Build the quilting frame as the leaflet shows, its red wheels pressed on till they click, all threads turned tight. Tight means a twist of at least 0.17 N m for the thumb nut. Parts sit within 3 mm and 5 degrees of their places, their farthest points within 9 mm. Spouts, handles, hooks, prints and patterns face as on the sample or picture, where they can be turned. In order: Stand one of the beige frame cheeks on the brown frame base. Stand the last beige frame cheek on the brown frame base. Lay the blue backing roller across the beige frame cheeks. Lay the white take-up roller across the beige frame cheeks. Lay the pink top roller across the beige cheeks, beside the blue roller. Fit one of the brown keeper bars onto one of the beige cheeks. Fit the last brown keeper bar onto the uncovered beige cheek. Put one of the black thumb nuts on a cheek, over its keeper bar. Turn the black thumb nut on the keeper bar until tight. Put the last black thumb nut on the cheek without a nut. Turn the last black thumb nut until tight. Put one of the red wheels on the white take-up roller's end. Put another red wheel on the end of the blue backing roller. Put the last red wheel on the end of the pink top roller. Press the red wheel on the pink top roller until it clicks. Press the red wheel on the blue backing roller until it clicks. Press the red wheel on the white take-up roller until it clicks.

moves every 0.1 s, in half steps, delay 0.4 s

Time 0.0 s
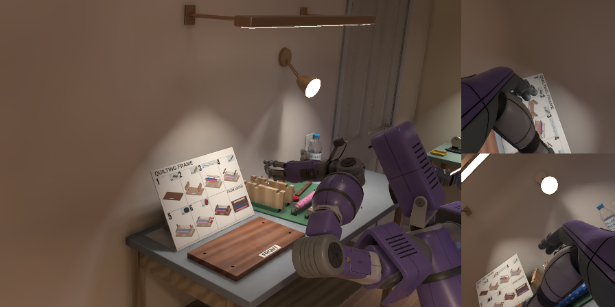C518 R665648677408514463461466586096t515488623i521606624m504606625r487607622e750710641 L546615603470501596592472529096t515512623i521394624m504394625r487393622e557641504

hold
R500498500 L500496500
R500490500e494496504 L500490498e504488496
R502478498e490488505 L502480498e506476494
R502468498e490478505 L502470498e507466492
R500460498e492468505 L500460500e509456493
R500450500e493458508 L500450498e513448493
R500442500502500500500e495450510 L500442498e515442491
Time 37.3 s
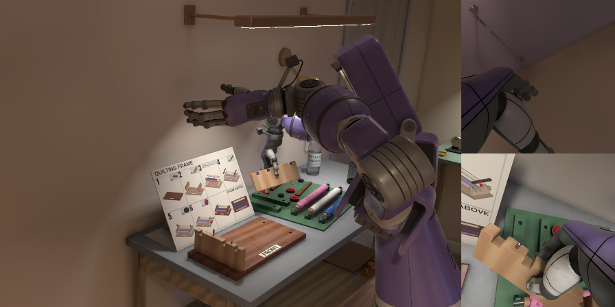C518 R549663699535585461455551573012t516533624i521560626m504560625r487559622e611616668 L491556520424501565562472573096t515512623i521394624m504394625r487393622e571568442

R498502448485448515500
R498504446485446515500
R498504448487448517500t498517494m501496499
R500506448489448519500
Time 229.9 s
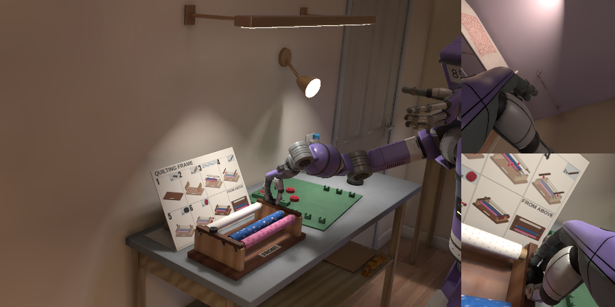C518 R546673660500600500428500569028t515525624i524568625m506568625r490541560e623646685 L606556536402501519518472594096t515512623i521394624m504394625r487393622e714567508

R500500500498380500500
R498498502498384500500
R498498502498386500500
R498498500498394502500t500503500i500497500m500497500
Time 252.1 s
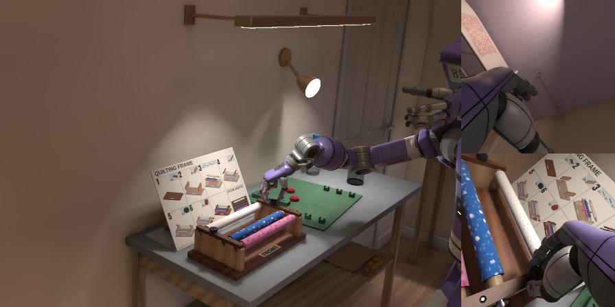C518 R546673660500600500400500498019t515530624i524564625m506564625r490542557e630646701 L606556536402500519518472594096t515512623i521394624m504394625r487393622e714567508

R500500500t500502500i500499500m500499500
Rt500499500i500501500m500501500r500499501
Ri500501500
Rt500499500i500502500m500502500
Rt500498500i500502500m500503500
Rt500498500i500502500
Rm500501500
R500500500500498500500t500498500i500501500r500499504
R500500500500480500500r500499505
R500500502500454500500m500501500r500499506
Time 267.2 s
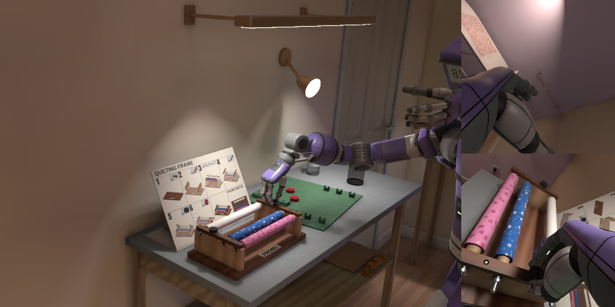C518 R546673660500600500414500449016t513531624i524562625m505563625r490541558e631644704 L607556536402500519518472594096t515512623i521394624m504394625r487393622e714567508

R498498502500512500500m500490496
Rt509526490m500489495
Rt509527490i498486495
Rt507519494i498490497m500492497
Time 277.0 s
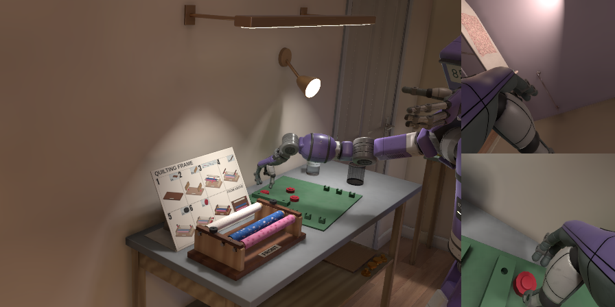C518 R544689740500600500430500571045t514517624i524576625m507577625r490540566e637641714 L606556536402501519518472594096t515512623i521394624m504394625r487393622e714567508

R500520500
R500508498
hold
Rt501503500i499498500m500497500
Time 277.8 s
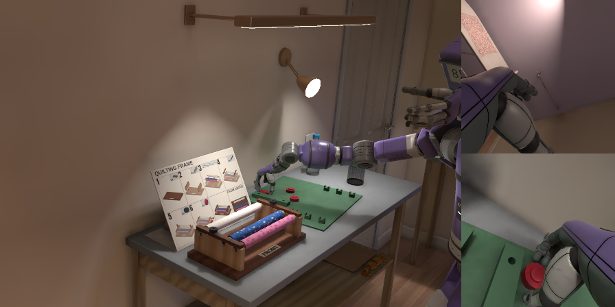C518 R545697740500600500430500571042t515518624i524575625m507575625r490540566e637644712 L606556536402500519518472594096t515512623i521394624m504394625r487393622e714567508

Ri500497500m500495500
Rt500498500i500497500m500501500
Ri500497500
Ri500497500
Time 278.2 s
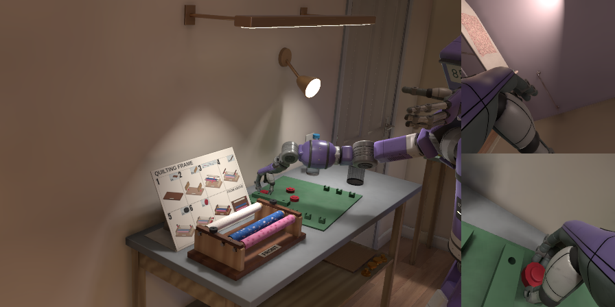C518 R545697740500600499430501571034t515522624i523571625m507570625r490540566e637644712 L606556536402501519518472594096t515512623i521394624m504394625r487393622e714567508

Ri500496500
Rt500505500i501500500m500497499
Rt501512498i500498499m499494498r500500498
Rt501518496i499495498m499492497r500500497
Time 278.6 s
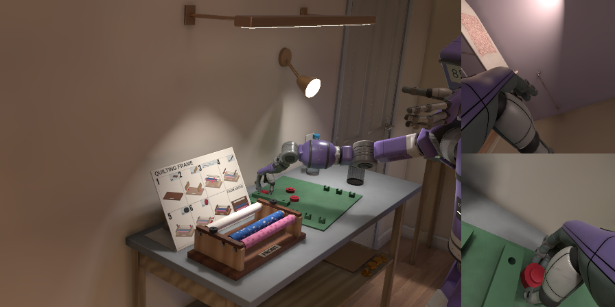C518 R545697740500600499430501571035t515520624i523568625m507571625r490540566e637644712 L606556536402501519518472594096t515512623i521394624m504394625r487393622e714567508

Ri498492498r500500497
R500498500t501509498i499493499m500495499r500500497
R500486500r500500497
R500472500r500500497
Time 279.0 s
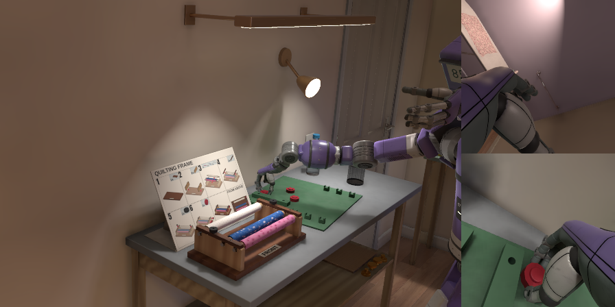C518 R545697740500600499430501571030t515523624i524569625m506569624r490540564e637644712 L606556536402501519518472594096t515512623i521394624m504394625r487393622e714567508

R500454500t501510498r500501497
R500448500
R498460502
Rr500501498
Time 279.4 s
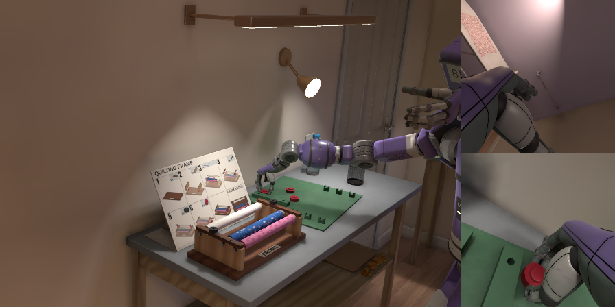C518 R545695740500600499430500571030t515523624i524568625m506568625r490540560e637643713 L606556536402501519518472594096t515512623i521394624m504394625r487393622e714567508

hold
R500500498
Rr500501499
hold
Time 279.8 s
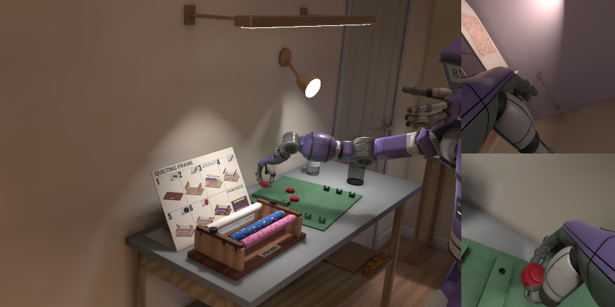C518 R544687741500600499430500571030t515523624i524568625m506568625r490541558e637641715 L607556536402500519518472594096t515512623i521394624m504394625r487393622e714567508

hold
hold
R503488492488504503500
R503476480475512506500
R507472462463518509500e511496515
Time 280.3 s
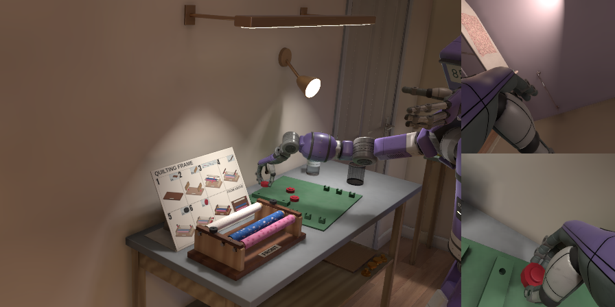C518 R545687740500600499430501571030t515523624i524568625m506568625r490543556e637641715 L606556536402501519518472594096t515512623i521394624m504394625r487393622e714567508

R508480448455522511500
R508486440451524510500t501511498i499493498
R509492436449524510500t501510498
R507496436451522510500
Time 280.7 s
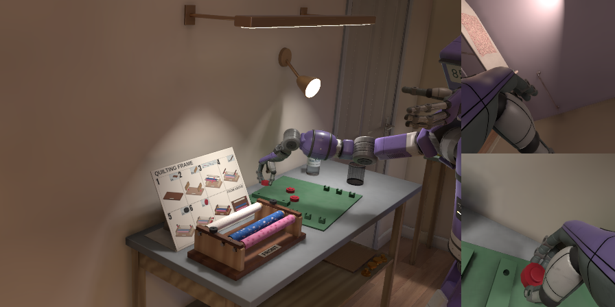C518 R545684736496599485435509575030t515523624i524568625m506568625r490543556e638641716 L606556536402500519518472594096t515512623i521394624m504394625r487393622e714567508

R509500436451522512500t501511498
R509502436451522510500
R509504436451522510500
R505504434449522510500
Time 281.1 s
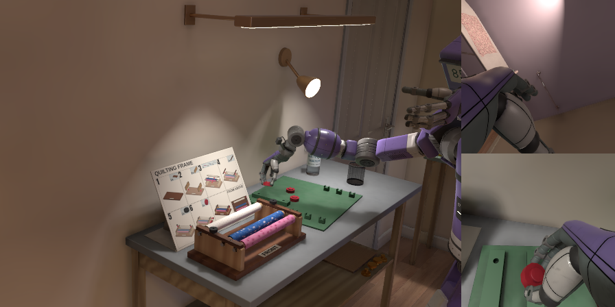C518 R546681722483587454446531578030t515523624i524568625m506568625r490543556e642645718 L606556536402501519518472594096t515512623i521394624m504394625r487393622e714567508

R505506434451522510500
R505508432451522510500
R505508432451524512500
R505508432451524512500e536552475
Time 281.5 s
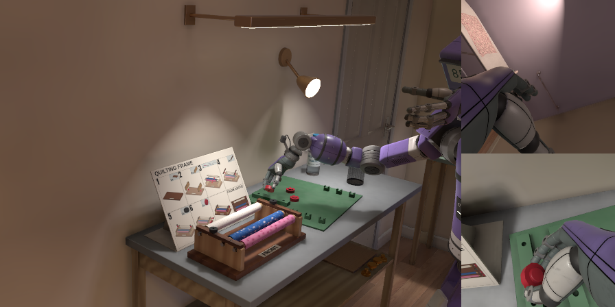C518 R547681708468565431455554571030t515523624i524568625m506568625r490543556e648653717 L606556536402501519518472594096t515512623i521394624m504394625r487393622e714567508

R503510430451524512500
R499510430451522510500
R497510432453522511500
R494508447463518509500
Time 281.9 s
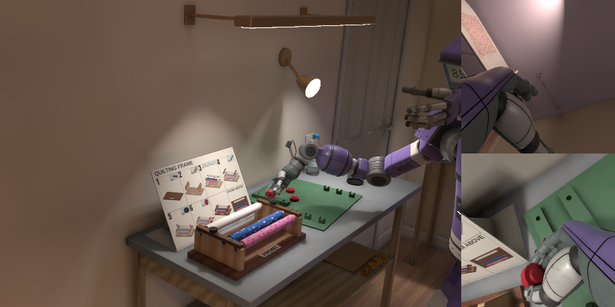C518 R547681694451535420461573557030t515523624i524568625m506568625r490543556e655664712 L606556536402501519518472594096t515512623i521394624m504394625r487393622e714567508

R495506465475512506500
R495502484488506503500
hold
hold
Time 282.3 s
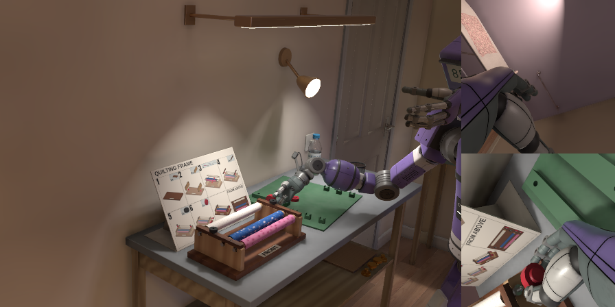C518 R547682681437506422462585537030t515523624i524568625m506568625r490543556e660674703 L606556536402501519518472594096t515512623i521394624m504394625r487393622e714567508

hold
R498500498500498500500
R494498496
R490498493500498498500
R491498491502498498500
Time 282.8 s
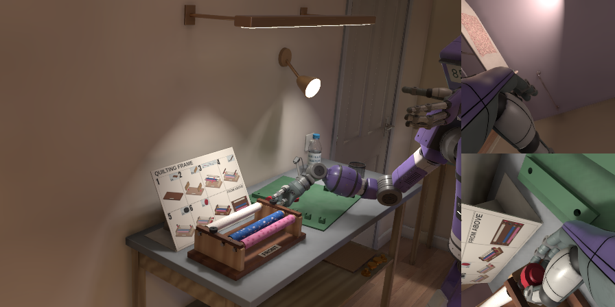C518 R546682679435501424462586534030t515523624i524568625m506568625r490543556e661675700 L606556536402501519518472594096t515512623i521394624m504394625r487393622e714567508

R491498489
R493500489
R493500489
R493500491
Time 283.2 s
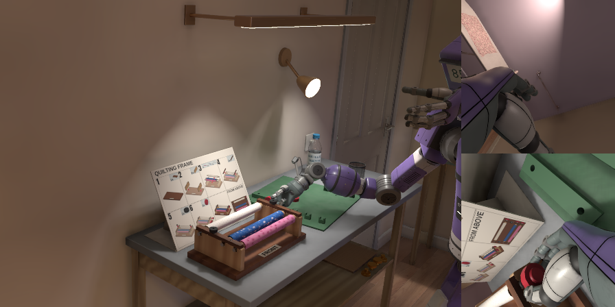C518 R544682677436502423462586533030t515523624i524568625m506568625r490543556e659674700 L606556536402501519518472594096t515512623i521394624m504394625r487393622e714567508

R493500491
R493500491
R493500491
R493500491
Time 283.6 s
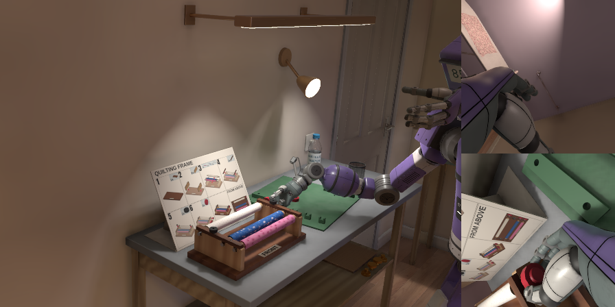C518 R543682675437502423462586534030t515523624i524568625m506568625r490543556e657674699 L606556536402501519518472594096t515512623i521394624m504394625r487393622e714567508

R496500496
hold
hold
Rt500505499i499496499m500498499
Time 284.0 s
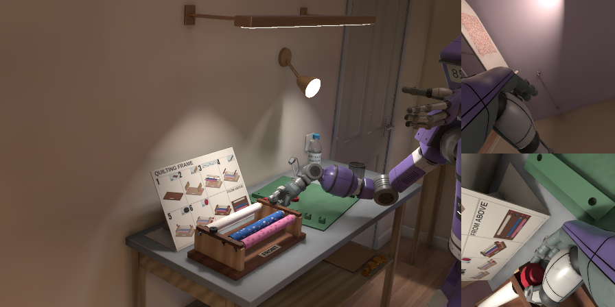C518 R541682674436502423462586534030t515523624i524568625m506568625r490543556e656674698 L606556536402501519518472594096t515512623i521394624m504394625r487393622e714567508

Rt500499500i500499500m500499500
Ri500501500m500501500
Rt500499500i500502500m500502500
Rt500499500i500503500m500503500
Rt500497500i500503500m500503500
Ri500503500m500503500
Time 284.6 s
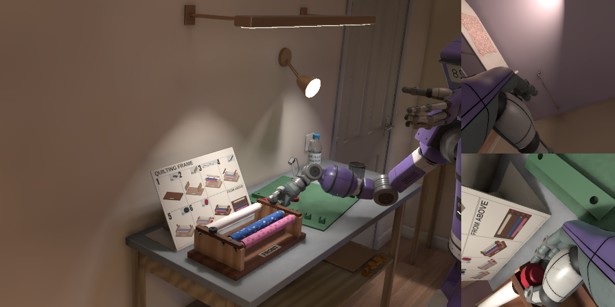C518 R541682674436502423462586534032t515521624i524568625m506568625r490543556e656674697 L606556536402501519518472594096t515512623i521394624m504394625r487393622e714567508

Ri500504500m500504500r500498504
Rm500504500r500497506
Rr500498508
Ri500501500
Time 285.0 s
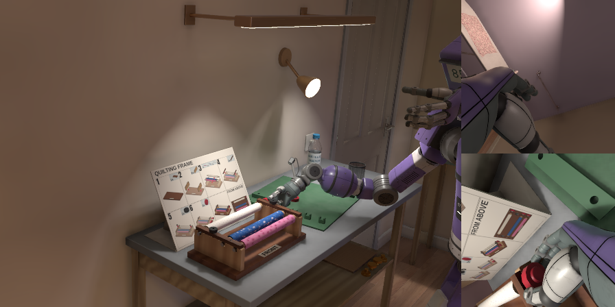C518 R541682673436502423462586534037t515519624i524572625m506572625r490543556e656674697 L606556536402501519518472594096t515512623i521394624m504394625r487393622e714567508

Rr500500504
hold
hold
R515500517t500499500i500501500m500501500
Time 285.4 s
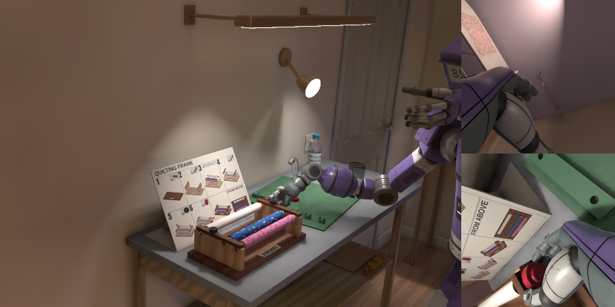C518 R541682673436502423462586534042t515518624i524575625m506576625r490540563e656674697 L606556536402501519518472594096t515512623i521394624m504394625r487393622e714567508

R530498534504498498500
R538496551521494492500
R540492557537488485500
R540492559546484479500
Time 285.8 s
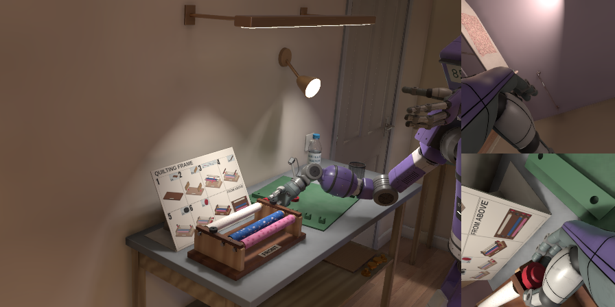C518 R542682674436502423462586534043t515518624i524576625m506576625r490540566e656674698 L606556536402501519518472594096t515512623i521394624m504394625r487393622e714567508

R538492559548484479500
R536492557550484480500
R534492557548484479500
R534494559550484480500
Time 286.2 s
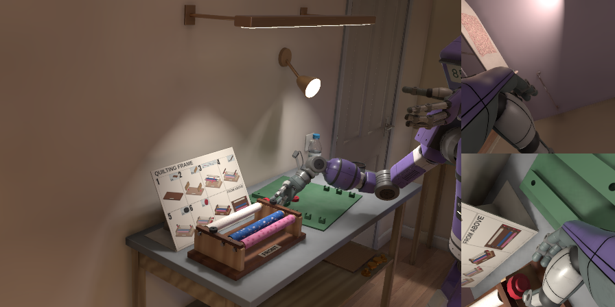C518 R550682685443524422467581549044t514517624i524576625m506577625r490540566e659669709 L607556536402500519518472594096t515512623i521394624m504394625r487393622e714567508

R532496557548484479500
R532496557548484479500
R530498556548484479500
R530500558550484478500
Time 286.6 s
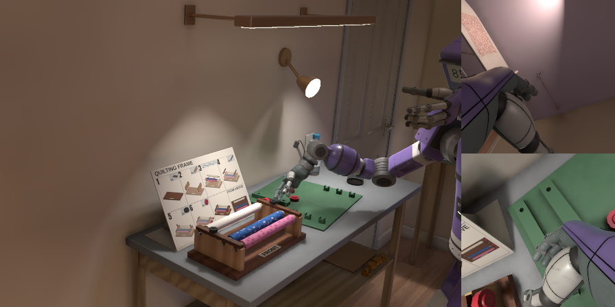C518 R558681698457558430471564571044t515517624i524576625m506577625r490540566e659660719 L606556536402500519518472594096t515512623i521394624m504394625r487393622e714567508

R530502556548484479500
R528504554548484479500
R528510554548484479500
R526514554548484479500
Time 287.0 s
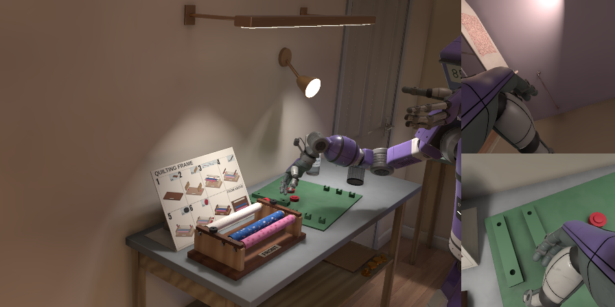C518 R565682710474583451470541586044t515517624i524576625m506577625r490540566e657652724 L606556536402501519518472594096t515512623i521394624m504394625r487393622e714567508

R526520550546486481500
R519524536537488485500
R511522519527492490500
R504516506
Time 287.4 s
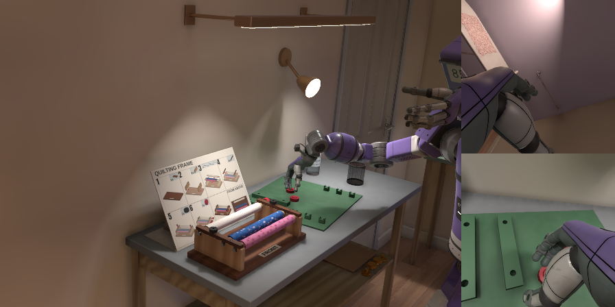C518 R572684722491598480464516592044t515517624i524576625m506577625r490540566e658647728 L606556536402501519518472594096t515512623i521394624m504394625r487393622e714567508

R500506500504498498500
hold
hold
R500520500
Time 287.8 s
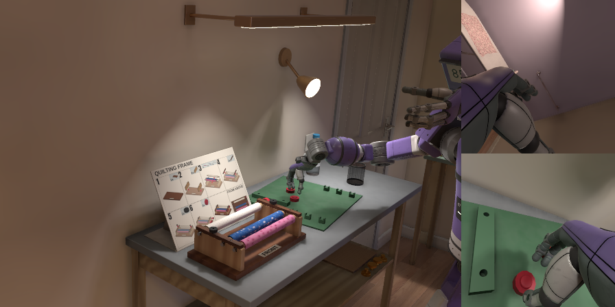C518 R575689728500600500459500591044t515517624i524576625m506577625r490540566e658647728 L606556536402501519518472594096t515512623i521394624m504394625r487393622e714567508

R500540500
R500548500e502510496
R500536500500502500500
R500520500
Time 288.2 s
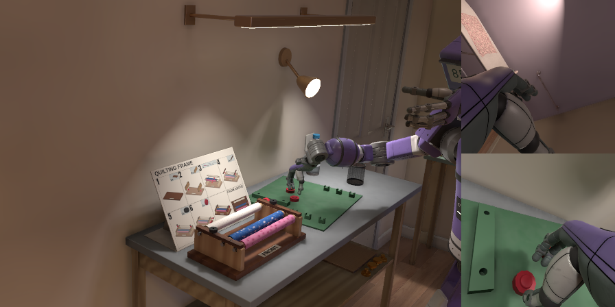C518 R575690728500600500458500591044t515517624i524576625m506577625r490540566e658647728 L607556536402500519518472594096t515512623i521394624m504394625r487393622e714567508

hold
hold
Rt500503500i500498500m500498500
Rt500505500i500495500m500496500
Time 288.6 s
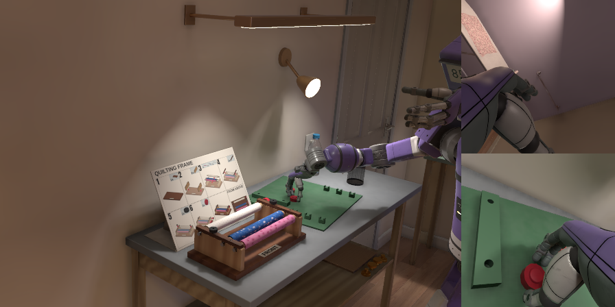C518 R575697728500600500459500591044t515517624i524576625m506577625r490540566e658649727 L606556536402501519518472594096t515512623i521394624m504394625r487393622e714567508

hold
Rt500504500i500496500m500496500
Rt500503500i500496500m500496500
Rt500503500i500496500m500496500
Rt500498500i500501500m500496500
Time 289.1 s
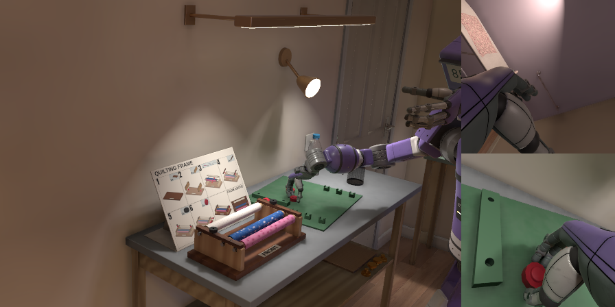C518 R575697728500600500459500591037t515521624i524572625m506574625r490540566e658649727 L606556536402501519518472594096t515512623i521394624m504394625r487393622e714567508

Rt501502500i500499500m501500500
Rt501509498i499496499m500498499r500500498
Rt501514498i499494499m500497499r500500497
R500498500t501510498i499495499r500500497
R500486500t501510498i499494499m500495499r500500497
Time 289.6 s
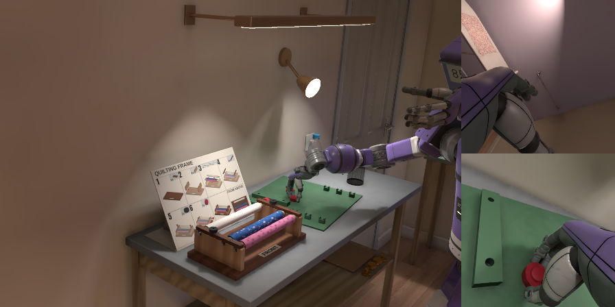C518 R575697728500600500459500591034t515521624i524570625m506569625r490540566e658649727 L606556536402501519518472594096t515512623i521394624m504394625r487393622e714567508

R500472500m500495498r500500497
R498456500t501512498i499492499m500493498r500500497
R500448502r500500497
R500460502t501513497r500501497
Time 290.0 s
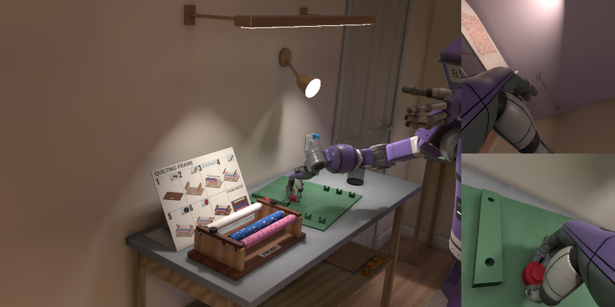C518 R575697728500600500459500591031t515524624i524570625m506570625r490540563e658649727 L606556536402501519518472594096t515512623i521394624m504394625r487393622e714567508

hold
Rt501514497i499493498r500501498
Rr500501499
R500496498498500502500t501515497r500501499
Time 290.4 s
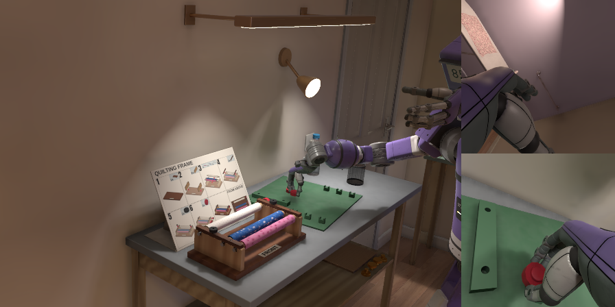C518 R575688728500600500459500591030t515523624i524569626m506569625r490540559e657646728 L606556536402500519518472594096t515512623i521394624m504394625r487393622e714567508

R500478494488504505500i499492498r500502499
R501458488473508512500t501515496m500493498
R498450470461512517500
R498456448452516521500t501516496
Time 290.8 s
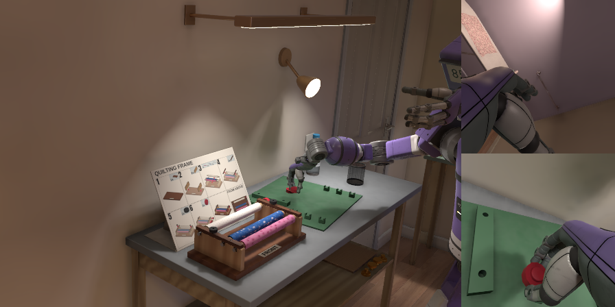C518 R575687728500600500459500591030t515524624i524569625m506569625r490542557e657646728 L606556536402501519518472594096t515512623i521394624m504394625r487393622e714567508

R495470429448516520500
R494482421448516522500e514522495
R492494419448516522500t502516496m499492497
R494502419448518520500
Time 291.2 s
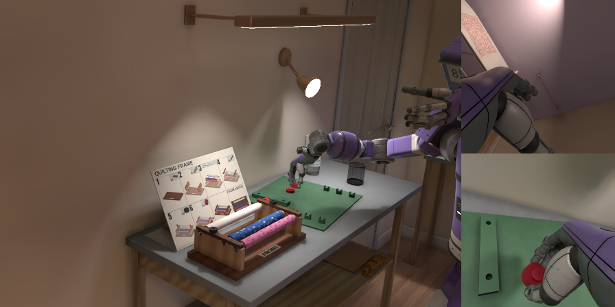C518 R574679723490597480464516592030t514524624i524569625m506569625r490543556e660645730 L607556536402500519518472594096t515512623i521394624m504394625r487393622e714567508

R492510417448518520500
R492512417450516522500
R490518413448516522500
R490518415448516522500
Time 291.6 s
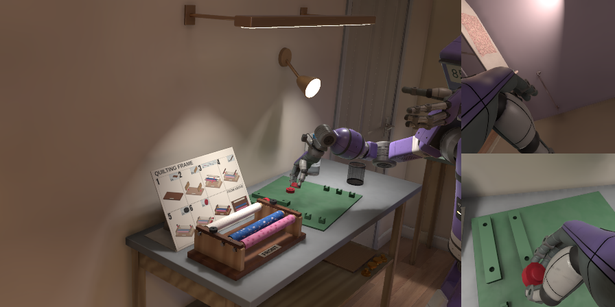C518 R572676706472581449470543585030t514524624i524569625m506569625r490543556e663652728 L606556536402501519518472594096t515512623i521394624m504394625r487393622e714567508

R490520417448518522500
R488522415448518522500
R486524415448518522500
R484524419450516522500
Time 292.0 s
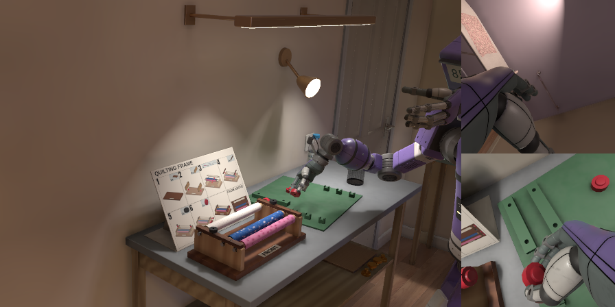C518 R569677688454553429471567568030t514524624i524569625m505569625r490543556e668665719 L606556536402501519518472594096t515512623i521394624m504394625r487393622e714567508

R485518435461514517500
R487510459475510512500e513524457
R492504479487504507500
hold
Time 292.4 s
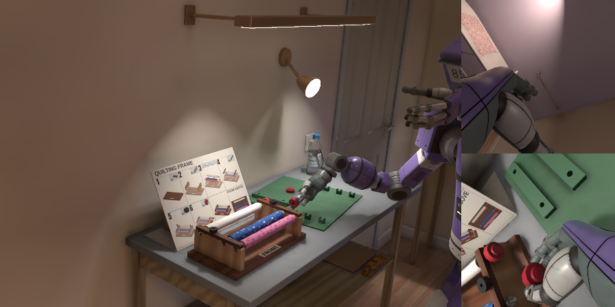C518 R566680670439516422466583544030t514524624i524569625m505569625r490543556e675679704 L606556536402501519518472594096t515512623i521394624m504394625r487393622e714567508

hold
hold
R500500500
R496500498502498498500
